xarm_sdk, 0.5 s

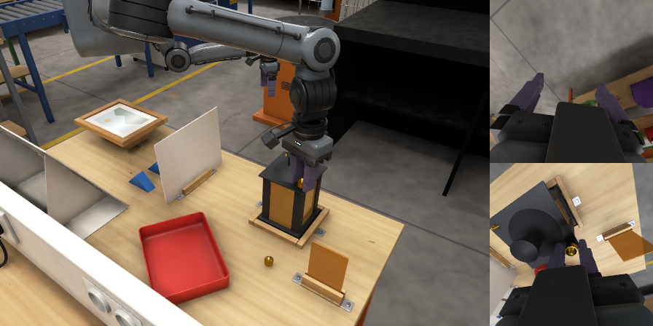R 379 -605 175, 0 0 -100, 39 -92 0, 28. L 556 213 2, 0 0 -100, 0 -100 0, 94. Base. Camera 106 -1183 684, 20 78 -59, 97 -25 -1
right.set_servo_cartesian([378.8, -605.5, 175.0, -179.9, 0.0, 23.3])
right.set_gripper_position(251)
left.set_servo_cartesian([556.3, 212.8, 2.2, 180.0, 0.0, 0.0])
left.set_gripper_position(850)
base.move(0.0, 0.0, 0.0)

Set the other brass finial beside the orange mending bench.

right.set_servo_cartesian([378.8, -605.5, 175.0, -179.9, -0.1, 18.1])
right.set_gripper_position(116)
left.set_servo_cartesian([556.1, 213.0, 2.2, 180.0, 0.0, 0.0])
base.move(-0.1, 0.0, 0.0)
